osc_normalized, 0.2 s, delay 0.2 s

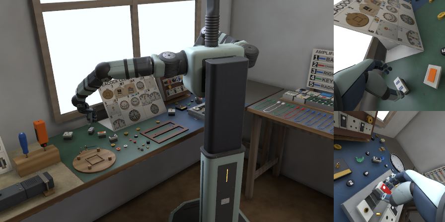R 418 -105 112, 3 0 -100, 57 -82 1, 16, tips 12 25 104, 20 53 105, 5 54 105, -8 36 47. L 376 586 68, -1 0 -100, -89 46 1, 58, tips 12 -4 105, 20 -74 105, 5 -74 105, -8 -34 55. Base. Camera -1213 645 800, 87 -28 -40, -32 -95 -2

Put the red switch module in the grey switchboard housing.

[0.001, -0.005, -0.002, 0.000, 0.000, 0.000, 0.96, 0.000, -0.007, 0.006, 0.002, 0.005, 0.006, 0.004, 0.006, 0.000, 0.000, 0.000, 0.000, 0.000, 0.000, 0.000, 0.000, 0.000, 0.000, -0.43, 0.000, 0.000, 0.000, 0.000, 0.000, 0.000, 0.000, 0.000, 0.000, 0.000, 0.000, 0.000, 0.000, 0.000, 0.000]
